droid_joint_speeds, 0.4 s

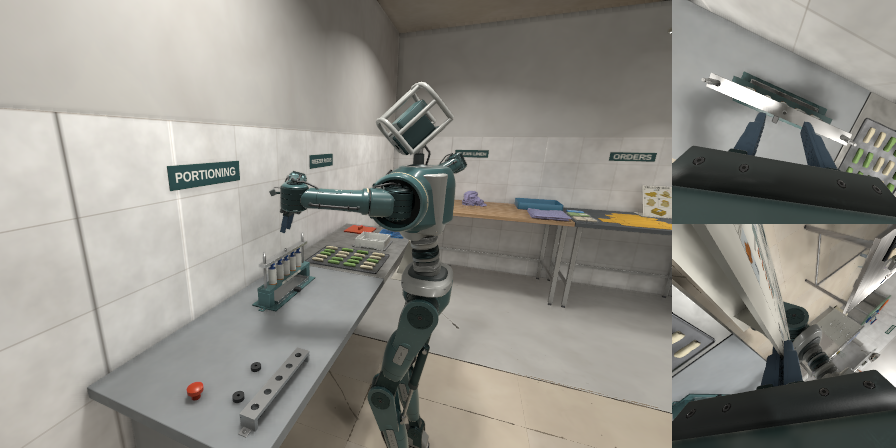R joints 56 121 -85 119 -50 92 -92, 109 -409 252, -40 61 -68, -87 -1 50, 2. L joints 93 24 -88 89 77 -90 -103, 538 83 289, 26 6 -96, 20 -98 -1, 50. Torso joints 484. Base. Camera -157 1169 638, 38 -89 -25, -92 -40 1

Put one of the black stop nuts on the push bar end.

[0.00, 0.00, 0.00, 0.00, 0.00, 0.00, 0.00, 1.00, -0.10, 0.43, -0.08, 0.52, -0.21, -0.07, 0.64, 0.55, 0.000, 0.000, 0.000, 0.000]
